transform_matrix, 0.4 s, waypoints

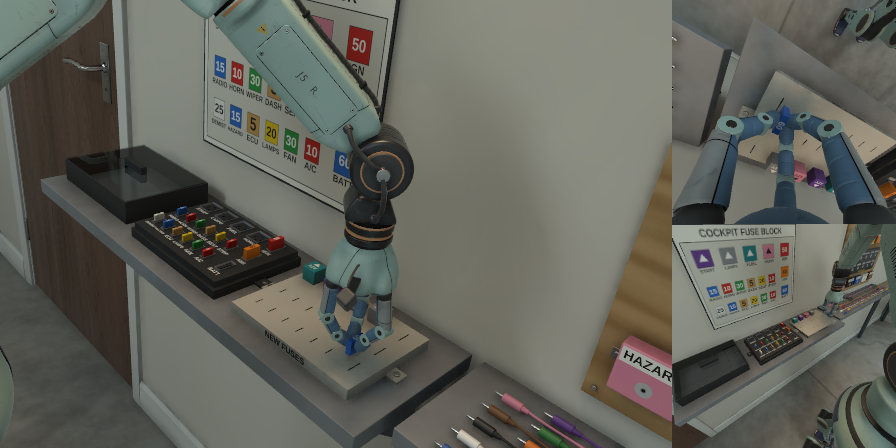R 313 -437 63, 0 0 -100, 27 96 0, 3, tips 0 -13 145, 5 6 144, -5 6 143. Base. Camera -297 -698 552, 80 40 -44, 49 -86 11
matrix: -0.963 0.271 -0.001 0.313 0.271 0.963 -0.003 -0.437 0.000 -0.003 -1.000 0.063; gripper: 0.003; thumb: 0.000 -0.013 0.145; index: 0.005 0.006 0.144; middle: -0.005 0.006 0.143
base: 0.000 0.000 0.000

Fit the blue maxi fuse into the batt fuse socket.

matrix: -0.963 0.270 -0.002 0.332 0.270 0.963 -0.002 -0.366 0.001 -0.003 -1.000 0.074; gripper: 0.040; thumb: 0.000 0.019 0.122; index: -0.028 -0.017 0.106; middle: 0.028 -0.016 0.107
